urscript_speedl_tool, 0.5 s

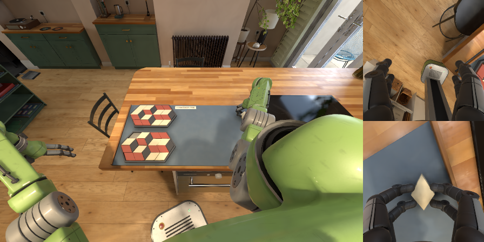R 423 692 569, 0 100 0, 91 0 -41, 27, tips 18 -23 131, 18 20 132, -18 20 131, -18 -22 132. L -544 553 197, 0 100 0, 75 0 67, 126, tips 18 74 147, 18 -74 147, -18 -74 147, -18 74 147. Base. Head -25 53. Camera 707, 0 80 61, 100 0 0

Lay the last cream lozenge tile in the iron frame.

speedl(in_tool([-0.001, -0.003, -0.036, 0.00, 0.00, 0.00]), a=5) # right
rq_move(231) # right
set_thumb([0.000, 0.007, -0.003]) # right
set_index([0.000, -0.010, -0.007]) # right
set_middle([0.000, -0.010, -0.003]) # right
set_ring([0.000, 0.011, -0.007]) # right
speedl(in_tool([0.000, 0.001, 0.000, 0.00, 0.00, 0.00]), a=5) # left
rq_move(0) # left
set_thumb([0.000, 0.000, 0.000]) # left
set_index([0.000, 0.000, 0.000]) # left
set_middle([0.000, 0.000, 0.000]) # left
set_ring([0.000, 0.000, 0.000]) # left
set_base([0.000, 0.000, 0.000])
set_head([0.00, 0.00])
